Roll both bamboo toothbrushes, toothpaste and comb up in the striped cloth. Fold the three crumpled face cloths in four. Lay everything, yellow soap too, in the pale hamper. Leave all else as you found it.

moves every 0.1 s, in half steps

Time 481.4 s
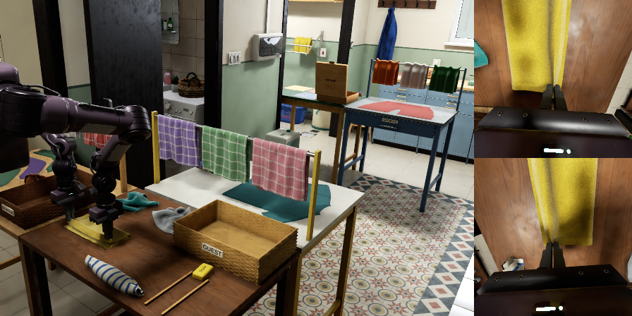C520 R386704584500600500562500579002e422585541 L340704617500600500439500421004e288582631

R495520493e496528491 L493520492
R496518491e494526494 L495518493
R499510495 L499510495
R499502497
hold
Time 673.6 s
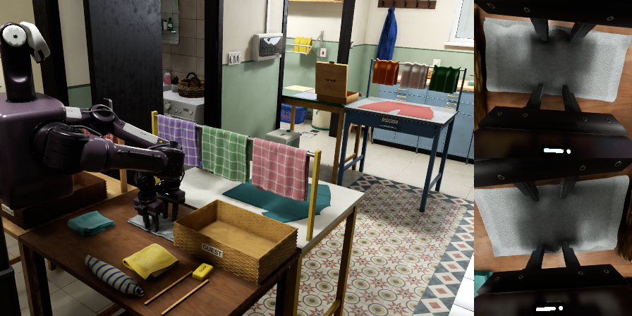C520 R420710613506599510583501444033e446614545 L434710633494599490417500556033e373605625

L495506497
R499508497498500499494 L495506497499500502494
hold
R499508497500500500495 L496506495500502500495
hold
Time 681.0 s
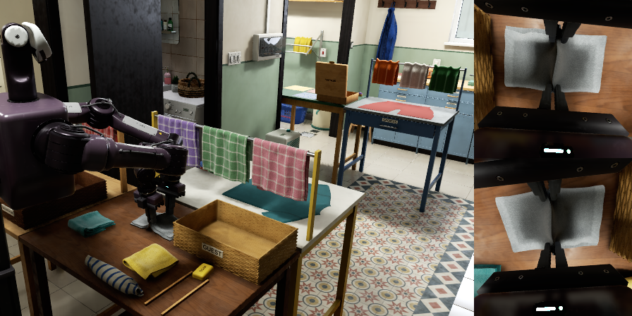C520 R420701613507599510582500443008e448610544 L434700633493599489418500557007e371598629

R501450498500494500500e509470501 L494450499500494500500
R504450498500494500500e511458502 L495452501499492502500
R502450497500494500500e506456506 L496450502499494502500
R501452498499494502500e508448502 L495450501500494500500
R503454499499492502500e505450503 L496454500500492500500
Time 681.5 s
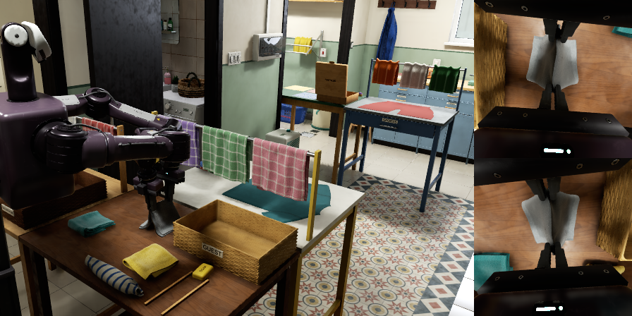C520 R421687613506599510585500447008e451598544 L433687634494599489415500552007e368590633

R508466498500482500500e505464499 L492466502500482500500
R513478498500474500500e507478492 L492478502500474500500
R515486497500470500500 L489486503500472500500
R514486499500470500500 L491486504500470500500e488494512
R514488496500470500500 L489488503500470500500e489492507
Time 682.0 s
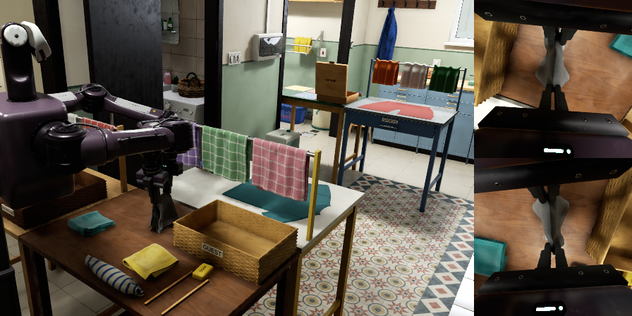C520 R424681613504599511594500466008e453592542 L431681635496599488406500534006e363587638

R515484497500470500500 L489484503500470500500e489492507
R515484497501470498500 L489486503500470500500e489498507
R515486497500470500500 L491486504500470500500e487498511
R515486497500470500500 L491484504500470500500e488494509
R514486499500470500500 L489486503500470500500e489492507
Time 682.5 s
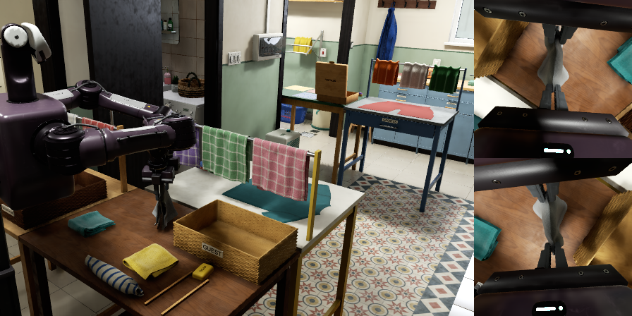C520 R429677613500599512600500497008e455588539 L429677637500599487400500503006e358584642

R515492502500468500500 L491492499500470500500e493496505
R518498506500468500500 L492498498500470500500
R518498508501468498500 L493500496500468500500
R518498508500468500500 L494500494500468500500
R517498507500468500500 L495498497500468500500
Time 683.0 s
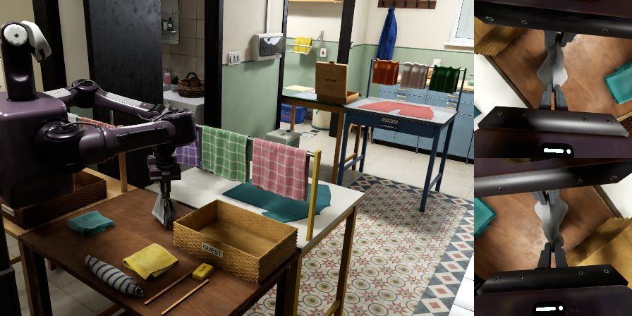C520 R434676615497599511596500527007e455585539 L428676637504599488404500473006e354585645

R517498507500468500500 L495498497500468500500
R517498507500468500500 L493498496500470500500
R517500507500468500500 L494498494500470500500
R517500507503468499500 L494500494500468500495
R518498508503468499500 L495498497500468500500
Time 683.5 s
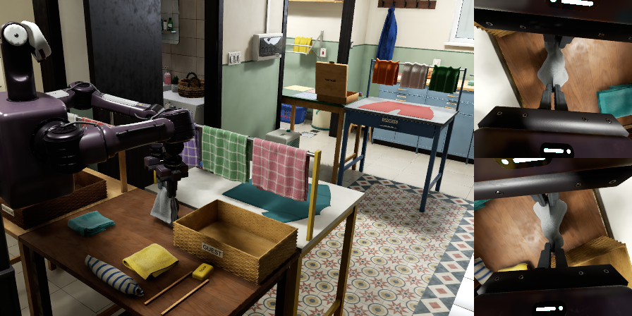C520 R439676618494599510584500555007e454584540 L427676636507599489416500445006e350587647

R519498507500468500500 L495498497500468500500
R517498507500468500500 L495498497500468500500
R517498507500468500500 L493500496500468500500
R517498507500472500500 L494498494500472500500
R510498503500482500500 L496498495500482500500
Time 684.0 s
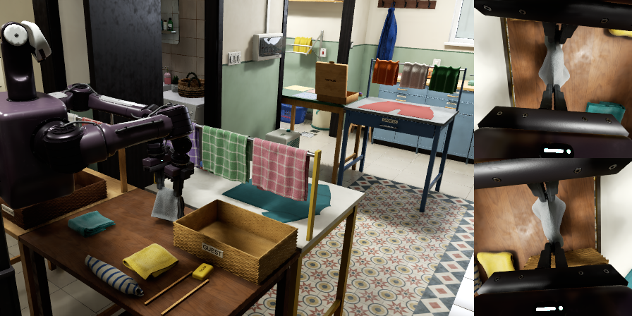C520 R444676621491599508564500577007e451582544 L426676635510599492436500423004e347590649

hold
hold
hold
hold
hold
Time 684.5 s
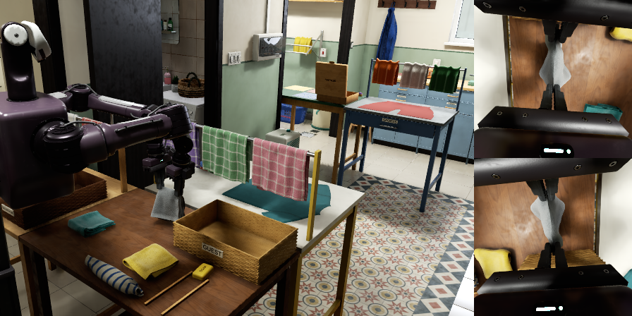C520 R445676621490599508562500579007e451582544 L425676635510599492438500421004e347590649

R500500496 L500500500
hold
hold
hold
hold
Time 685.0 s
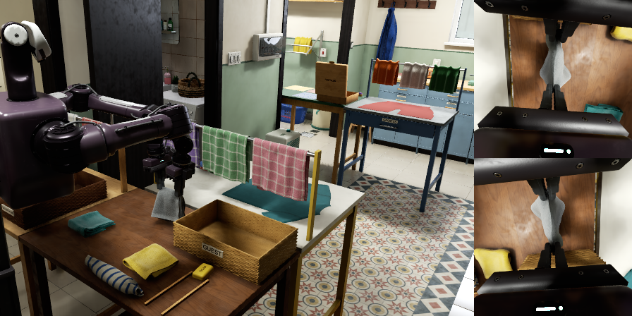C520 R445676620490599507562500578007e451582544 L426676636510599492438500421004e347590649

hold
hold
hold
hold
hold
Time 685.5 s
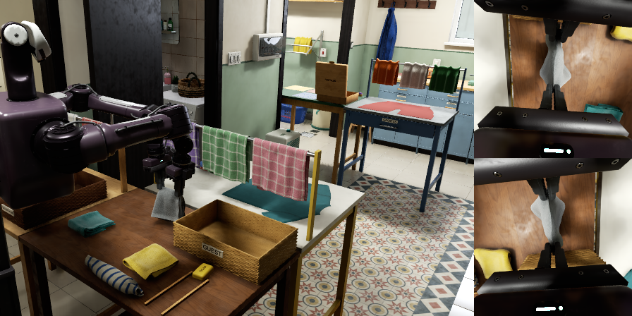C520 R445676620490599507562500578007e451582544 L426676636510599492438500421004e347590649

hold
hold
hold
hold
hold
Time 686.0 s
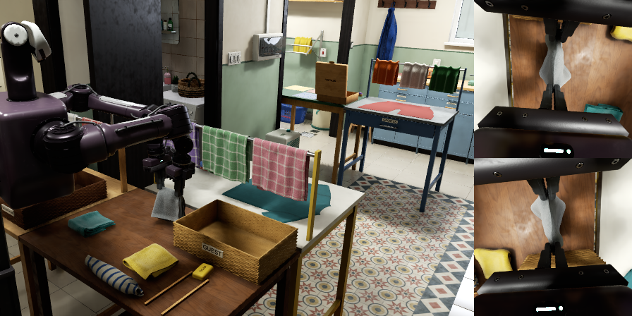C520 R445676620490599507562500578007e451582544 L426676636510599492438500421004e347590649

hold
hold
hold
hold
hold
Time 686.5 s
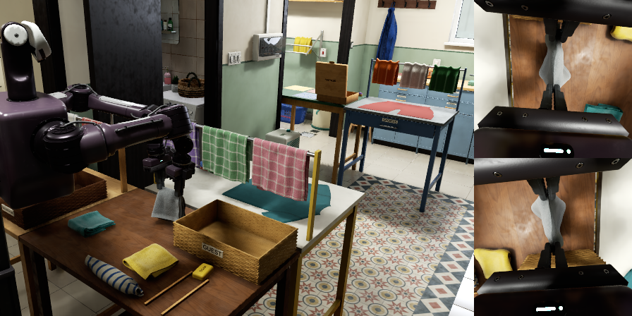C520 R445676620490599507562500578007e451582544 L426676636510599492438500421004e347590649

R491510488502498497500 L493510489504498498500
R485522482506498494500 L486522480506498497500e496506502
R483526478508500493500 L483526478509500496500
R483522478507500495500 L484522479509500496500
R481516477506498497500 L484518477506498497500
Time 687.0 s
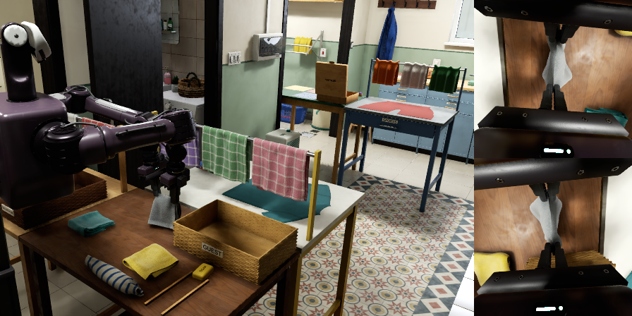C520 R441682616495599513561493579007e455585539 L422682631513599498439507421004e345592650

R480510475505498496500 L479510476505498496500
R479504472506500494500 L478506474506500494500
R478504474506500494500 L478504474506500494500
R479504472505500496500 L478504474506500497500
R479506472505500496500 L479504472506500497500
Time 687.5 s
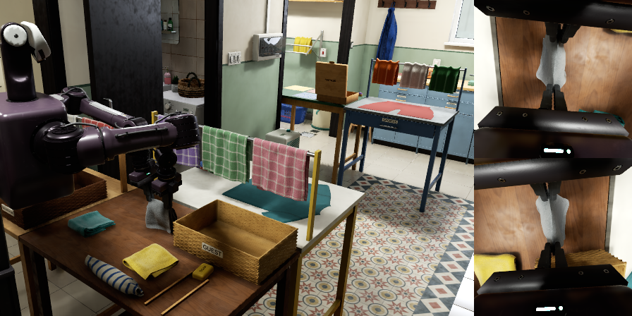C520 R436684609499598518561487578007e458586533 L417684624517598503439513422004e341593651

R481506473506500497500 L479506472505500496500
R481504473506500497500 L478506474505500496500
R478504474505500496500 L478504474505500496500
R478506474505500496500 L478504474506500497500
R478510471507500495500 L478508474507500495500e503504499
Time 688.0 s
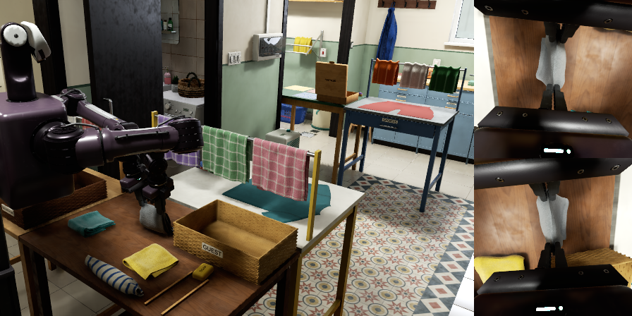C520 R430686602503597523560480577007e461587527 L411686617521597508440520423004e339595652

R478512471509500492500e505504487 L479512472509500492500e504506498
R478514471510500490500e503504490 L478514471512500491500e505510499
R479514472512500491500 L478514471512500491500e508514498
R477514473511500493500 L477516473512500491500e512514495
R477514473509500492500 L477516473511500493500e516514493
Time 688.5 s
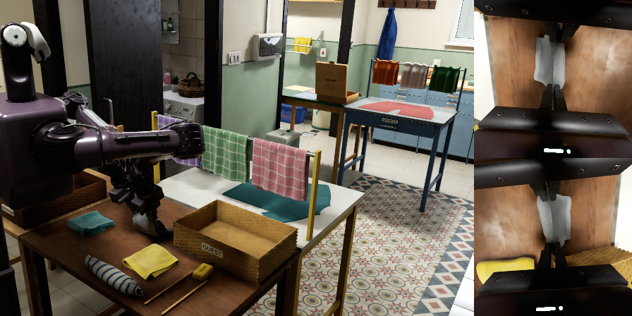C520 R424690594510594533558468575007e462589523 L405690609529594518442532426004e341598651

R480518475510500490500 L478518474511500493500e518516492
R482522476512500491500 L482520476512500491500
R482522476512500491500 L483522478513500489500
R482522476512500491500 L481524477513500489500
R483522478513500489500 L481524477512500491500
